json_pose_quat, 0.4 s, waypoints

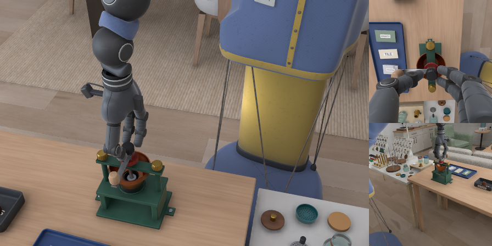R 742 -188 220, -1 0 -100, -100 -7 1, 30, tips 0 -27 176, 15 25 178, -15 25 178. Camera 1332 227 925, -68 -31 -67, -41 91 0
{"arm": {"position": [0.742, -0.188, 0.220], "rotation": [0.001, 0.731, -0.683, -0.003], "gripper": 0.030, "thumb": [0.000, -0.027, 0.176], "index": [0.015, 0.025, 0.178], "middle": [-0.015, 0.025, 0.178]}}

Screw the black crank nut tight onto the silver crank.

{"arm": {"position": [0.741, -0.186, 0.220], "rotation": [-0.001, 0.939, -0.343, -0.002], "gripper": 0.029}}
